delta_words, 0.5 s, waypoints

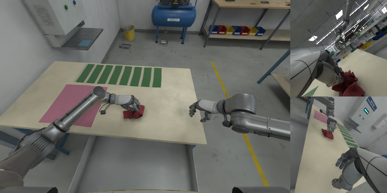R 285 582 333, -1 100 0, -72 -1 70, 40, tips 14 22 135, 25 79 135, 7 78 135, -11 79 131. L -53 632 417, 56 83 1, -83 56 1, 2, tips 16 -39 136, 26 -56 136, 7 -58 137, -11 -51 132. Base. Head 0 50. Camera 1506, 0 77 64, 100 0 0

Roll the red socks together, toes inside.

R right 1 away 1 close 1t500500500i500500500m500500500r500500500 L left 12 down 8 ccw 3 tipright 5 close 2t503480493i497512496m499506497r500499500 B500500500
